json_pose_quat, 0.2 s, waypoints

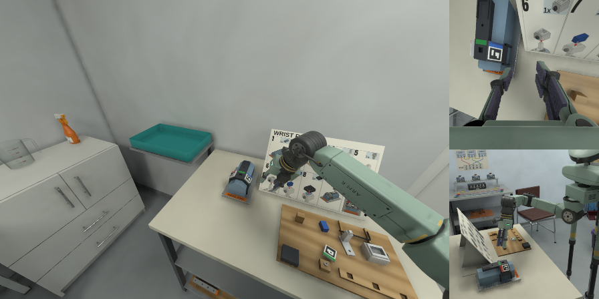R 715 27 929, 30 30 -91, 16 -95 -26, 45. Base. Camera 239 33 1357, 79 31 -53, 37 -93 0
{"arm": {"position": [0.715, 0.027, 0.929], "rotation": [0.142, -0.975, -0.060, -0.161], "gripper": 0.045}, "base": [0.000, 0.000, 0.000]}

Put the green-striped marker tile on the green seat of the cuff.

{"arm": {"position": [0.693, -0.014, 0.927], "rotation": [0.020, -0.975, -0.154, -0.161]}, "base": [0.000, 0.000, 0.001]}
